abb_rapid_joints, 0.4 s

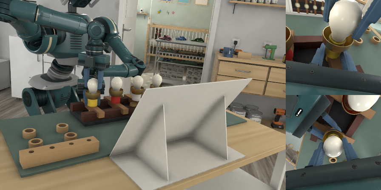R joints 126 51 -123 110 -71 79 122, 428 -239 146, 1 0 -100, 94 33 1, 43. L joints 61 -4 -92 98 -2 -65 74, 424 -236 75, 71 -60 -38, -65 -76 1, 37. Torso joints 315. Base. Camera 1149 -979 444, -53 80 -30, 81 57 10
T_ROB_R: MoveAbsJ [125.7,50.7,-122.9,110.2,-71.0,79.0,122.1], vmax, fine, tool0;
T_ROB_R: g_MoveTo 43.3;
T_ROB_L: MoveAbsJ [61.1,-4.2,-91.8,97.8,-1.7,-65.1,74.3], vmax, fine, tool0;
T_ROB_L: g_MoveTo 36.7;
Set_torso [314.8];
Set_base [0.0,0.0,0.0];

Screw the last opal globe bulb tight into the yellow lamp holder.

T_ROB_R: MoveAbsJ [128.9,49.0,-127.4,110.2,-69.1,76.5,166.4], vmax, fine, tool0;
T_ROB_R: g_MoveTo 33.4;
T_ROB_L: MoveAbsJ [61.2,-4.2,-91.7,97.8,-1.6,-65.2,74.2], vmax, fine, tool0;
T_ROB_L: g_MoveTo 26.9;
Set_base [0.2,0.1,0.0];
